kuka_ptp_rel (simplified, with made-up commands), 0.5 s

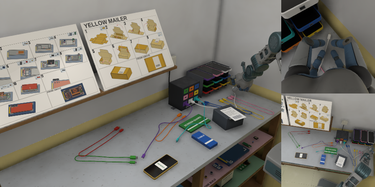R joints 20 0 42 105 4 -11 139, 744 -271 54, 63 -30 -71, -76 -43 -49, 32, tips 0 -26 158, 26 0 157, 0 26 157, -26 0 157. Torso joints 578. Base. Camera -368 1014 854, 78 -41 -47, -47 -88 -1

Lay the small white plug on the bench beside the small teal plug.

PTP_REL {A1 0.23, A2 0.20, A3 6.93, A4 -9.33, A5 -0.64, A6 1.71, A7 -0.88}
GRIP(10.2)
SET_thumb({thumb_x 0.0, thumb_y 13.6, thumb_z -4.0})
SET_index({index_x -18.2, index_y 0.0, index_z -6.0})
SET_middle({middle_x 0.0, middle_y -18.7, middle_z -5.8})
SET_ring({ring_x 18.2, ring_y 0.0, ring_z -6.0})
